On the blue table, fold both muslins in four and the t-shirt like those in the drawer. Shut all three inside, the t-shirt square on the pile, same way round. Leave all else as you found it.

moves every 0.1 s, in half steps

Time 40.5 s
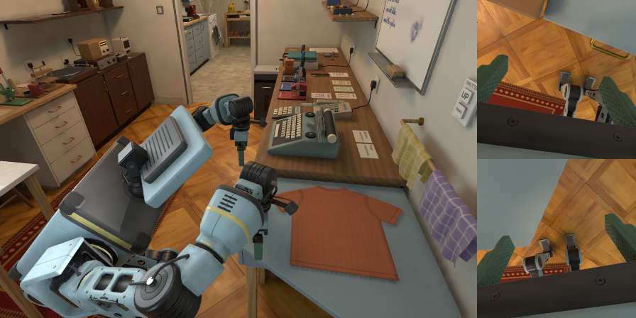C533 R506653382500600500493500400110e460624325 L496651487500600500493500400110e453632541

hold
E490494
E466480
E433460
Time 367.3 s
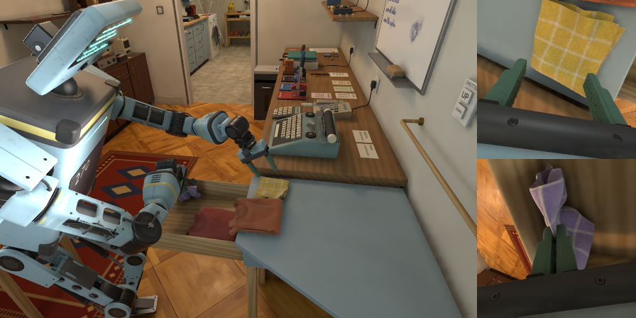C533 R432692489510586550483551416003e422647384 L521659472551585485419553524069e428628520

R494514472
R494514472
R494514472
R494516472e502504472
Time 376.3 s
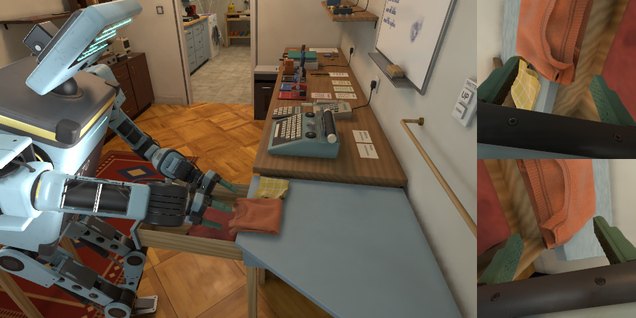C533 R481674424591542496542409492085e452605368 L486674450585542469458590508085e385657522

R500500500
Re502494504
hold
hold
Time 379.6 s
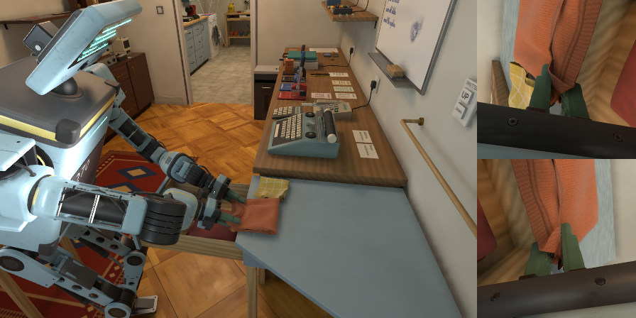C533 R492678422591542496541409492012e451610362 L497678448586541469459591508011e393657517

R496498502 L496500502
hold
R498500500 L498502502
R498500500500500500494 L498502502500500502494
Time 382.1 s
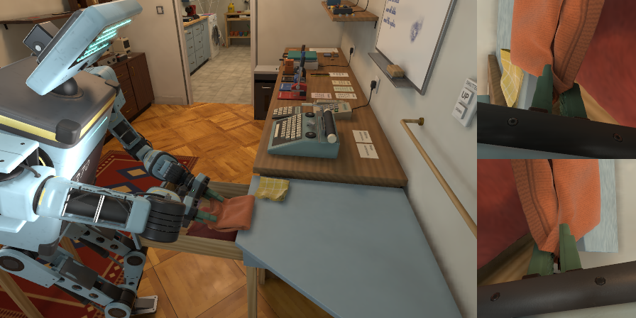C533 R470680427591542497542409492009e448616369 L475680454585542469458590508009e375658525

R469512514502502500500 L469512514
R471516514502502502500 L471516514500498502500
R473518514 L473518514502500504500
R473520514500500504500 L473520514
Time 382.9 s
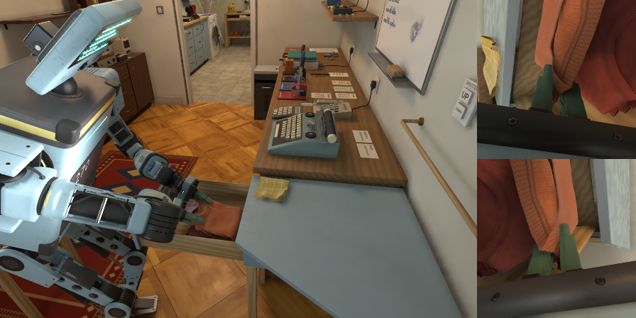C533 R458688433588547496546412491009e443625376 L463688459583547469454588509009e363656530

R476518506502500506500 L474520506502500506500
R480516505 L480516505502500504500
R484512503500500504500 L486510503500500504500
L492506501
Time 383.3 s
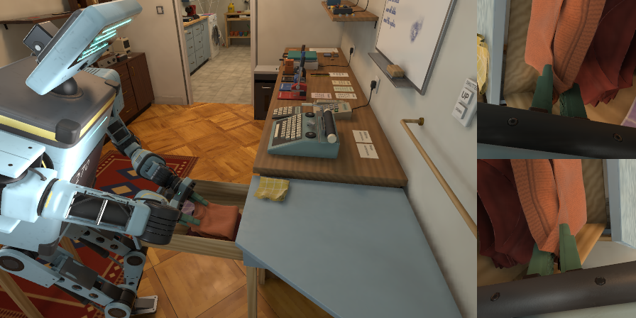C533 R454691434587549497549413490009e441628377 L459691460581549469451587509009e360655532

hold
hold
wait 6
L502500500
R506502498 L506502498
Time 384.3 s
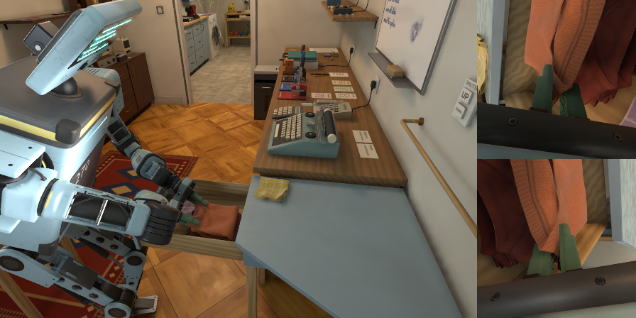C533 R454691434587550497549413490009e441628377 L459691460581549469451587509009e360655532

R512506497500500498500 L510506497500500498500
R510508497 L510508497
R504508498 L506508498
R502510498 L502512500
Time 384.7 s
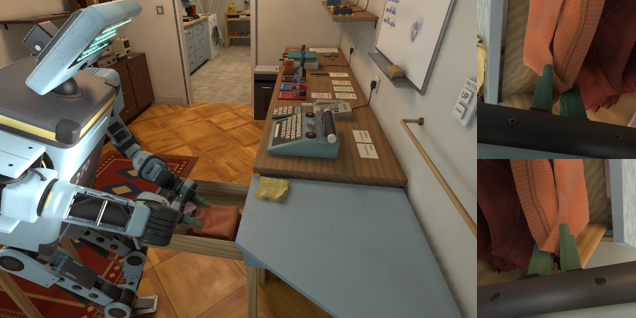C533 R456693434587549497548413490009e441628377 L461693460582549469452587509009e361656530

R500514500500500502500 L498514500500500502500
R498510500
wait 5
R502500500
hold
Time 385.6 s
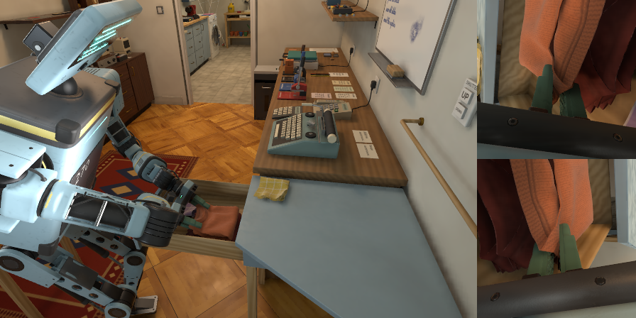C533 R456694434587549497549413491009e440629377 L461694460582549469451587509009e361656530

R502502498
hold
hold
hold
R494500502502500502500 L496502502502500502500
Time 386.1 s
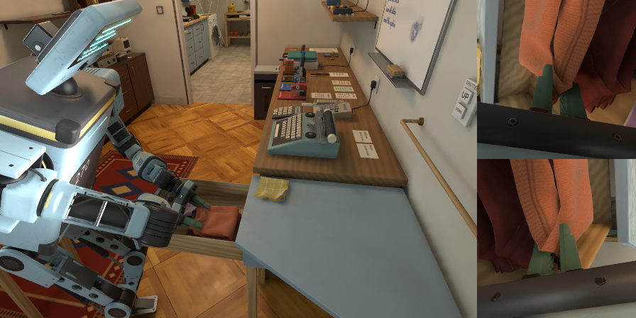C533 R456694433587549497549413491009e440629376 L461694460582549469451587509009e361656530

R488502503502500504500 L490502503
R486502503 L486502503502500504500
R486502503500500504500 L486502503
R486502503e500498506 L486502503500500504500
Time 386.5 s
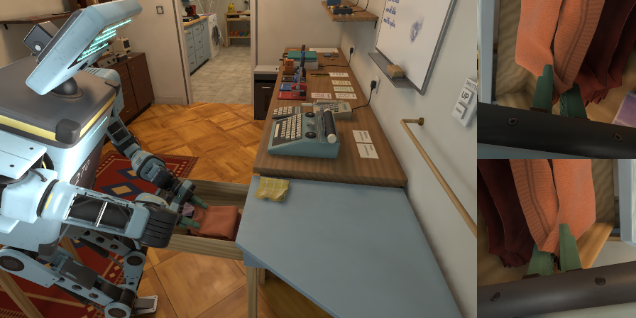C533 R453695434586551497551414490009e440630377 L458695460580551470449586510009e360656531

R486502503502500504500 L488500503
L492500501
hold
hold
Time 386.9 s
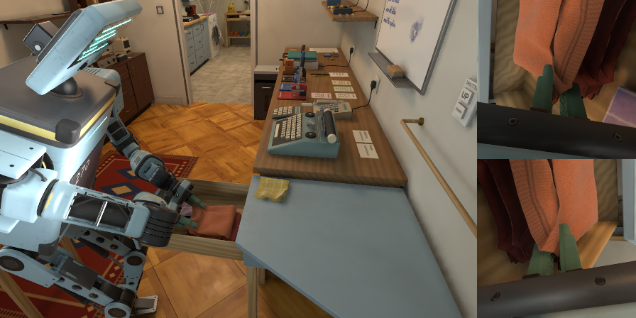C533 R451695434585553497552415489009e439630377 L456695461580552470448585510009e358655532

hold
R500498500500500500510 L500500500500500500509
R498498500500500500509 L500498500500500500510
R498498500 L498498500500500502508
R500498500500500500508 L498500500502500502506
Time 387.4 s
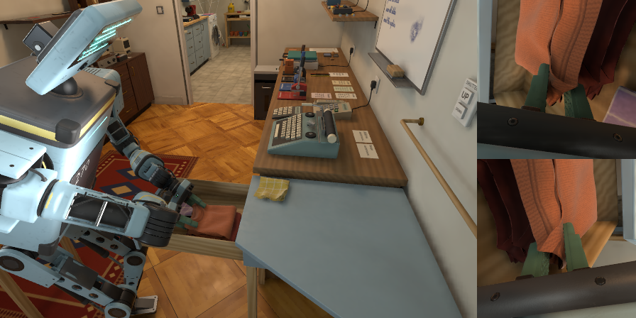C533 R451695434585553497552415489018e439630377 L456695461580552470448585510017e359655532

L500498500
R500498500 L500498500500500500500
hold
hold
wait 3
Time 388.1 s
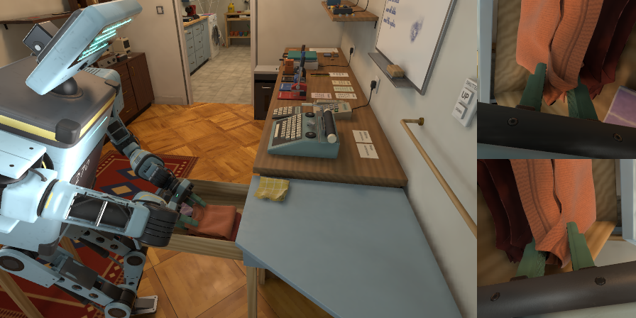C533 R451694434585553497552415490026e440630377 L456694461580553470448585510025e359655532

R492500501 L492502501
R484502503500500502500 L484504503500500502500
R476504504 L476504504
R472502504500500504500 L472504506502500504500
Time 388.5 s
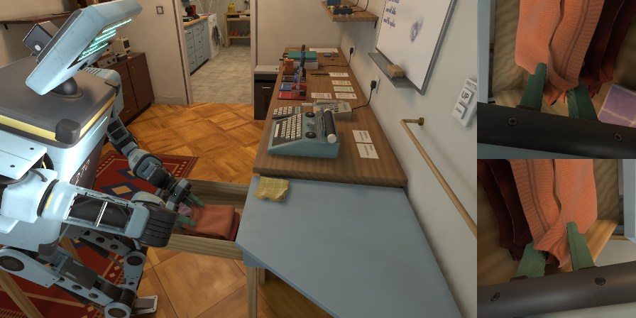C533 R448695435585553497553416490026e438631378 L453694461579553470447584510025e356654533

R468500506502500504500 L467502508502500504500
R465500508502500504500 L465500508500500504500
R465496508 L464496506500500504500
R468488506500500504500e495502514 L468490506502500504500
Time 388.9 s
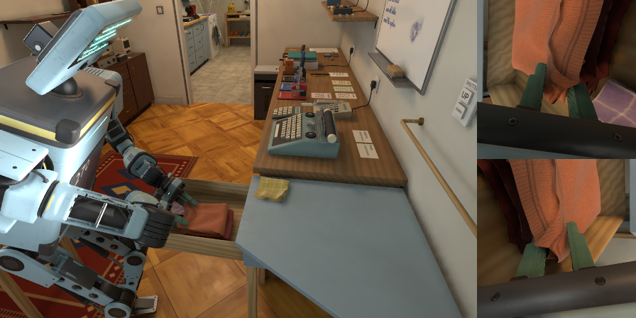C533 R441695436583556498555417489026e436634380 L446695463578556470445583511025e351652535

R476482504502500504500 L476482504502500504500
R484478503502500506500 L484478503502500506500
R490474501 L490474501500500506500
R494470502500500504500 L494470502500500504500
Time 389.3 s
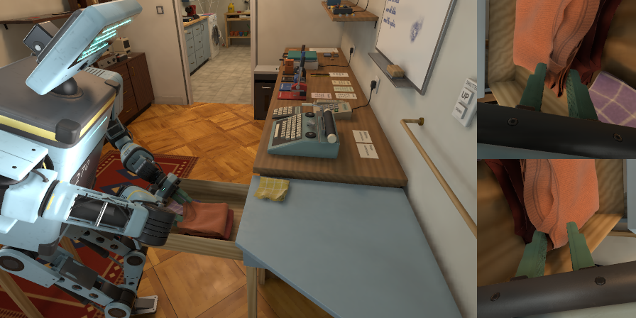C533 R436690437581559498558420488026e437633381 L441690464575559471441580512025e350649539

R496472502502500504500 L496472502502500504500
R498478500 L498478500
R500490500500500502500 L500488500
R500498500
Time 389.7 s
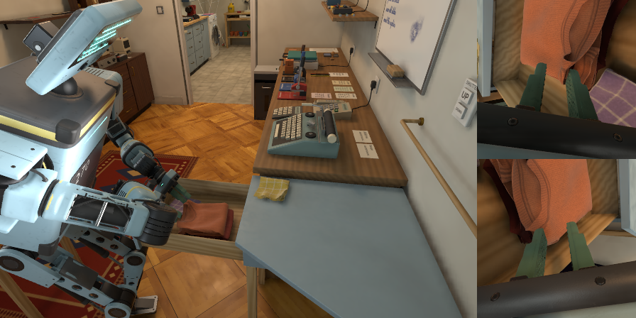C533 R435685437579561499560421488026e438631380 L440685464574561471440579512025e352648540

hold
hold
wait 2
L502500498
hold
